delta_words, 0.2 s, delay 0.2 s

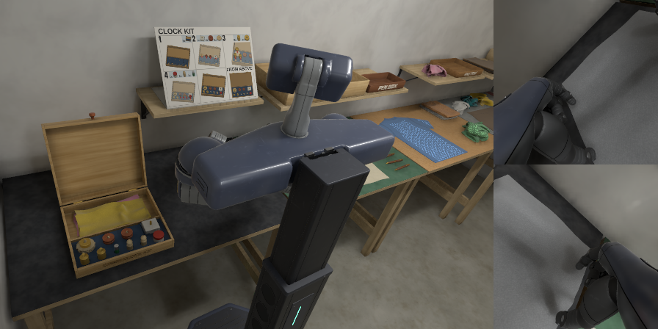R 154 965 1391, -2 100 1, -60 -2 80, 48, tips 15 4 125, 15 90 126, 7 44 74, -10 40 66, -21 39 60. L -33 965 1288, 0 100 1, 35 1 -94, 49, tips 15 -3 124, 15 -90 125, 7 -44 74, -10 -40 66, -21 -39 59. Base. Camera 996, 9 59 80, 99 -15 0

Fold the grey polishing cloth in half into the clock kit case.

R left 2 away 2 tipaway 0 close 1t500500500i500500500m500500500r500500500l500500500 L left 1 away 3 close 1t500500500i500499500m500500500r500500500l501500499
